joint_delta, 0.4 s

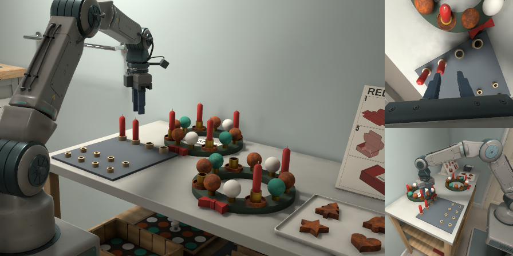R joints -17 35 0 74 -1 70 44, 628 170 132, 1 -1 -100, -45 -89 0, 32. Torso joints 395. Base. Camera -449 -787 491, 79 55 -28, 58 -82 3

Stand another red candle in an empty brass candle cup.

R486521504487501488511500 B500500500
